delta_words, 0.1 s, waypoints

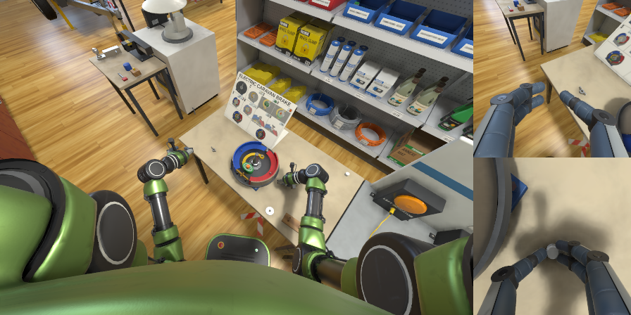R 270 887 345, 1 98 21, 100 0 -1, 13, tips 0 -16 145, 12 14 147, -12 13 146. L -259 681 431, -17 65 74, 98 0 22, 23, tips 0 20 146, 12 -19 147, -12 -20 147. Base. Camera 1708, 0 87 50, 100 0 0

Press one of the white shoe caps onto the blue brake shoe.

R right 0 tipaway 0 close 13t500512495i500491497m500493497 L away 1 close 1t500500500i500500500m500501499 B500500500
